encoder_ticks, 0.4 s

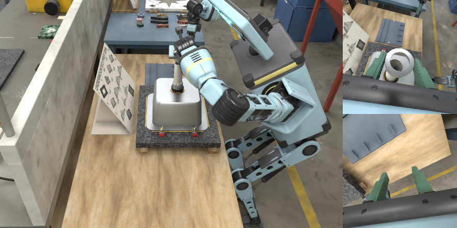R joints 140 92 -86 117 -81 108 43, 369 -483 188, 0 -1 -100, -28 -96 1, 50. L joints 150 36 -89 102 135 -53 -27, 470 -9 362, 0 -79 -62, -100 1 -1, 57. Torso joints 316. Base. Camera 580 1259 1076, -5 -77 -63, -100 4 3
3636,3095,1065,3384,1122,3278,2538,50,3749,2458,1036,3208,3590,1440,1740,57,316,0,0,2048

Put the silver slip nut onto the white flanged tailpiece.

3636,3095,1065,3384,1122,3277,2537,50,3743,2463,1026,3223,3582,1458,1738,47,316,0,0,2048
